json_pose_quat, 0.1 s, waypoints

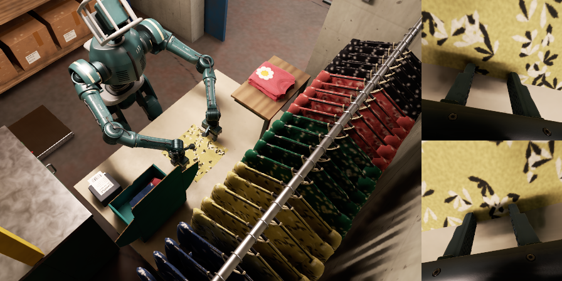R 552 -116 15, 0 1 -100, 100 -1 0, 46. L 549 141 15, 0 0 -100, -100 -1 0, 46. Base. Camera 1163 -617 1501, -34 42 -84, 75 66 3
{"right": {"position": [0.552, -0.116, 0.015], "rotation": [0.003, -0.709, -0.705, -0.006], "gripper": 0.046}, "left": {"position": [0.549, 0.141, 0.015], "rotation": [0.000, -0.710, 0.704, 0.003], "gripper": 0.046}, "base": [0.000, 0.000, 0.000]}

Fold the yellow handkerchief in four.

{"right": {"position": [0.552, -0.116, 0.008], "rotation": [0.001, -0.706, -0.708, -0.003]}, "left": {"position": [0.549, 0.141, 0.009], "rotation": [0.002, -0.711, 0.703, 0.000]}, "base": [0.000, 0.001, 0.000]}
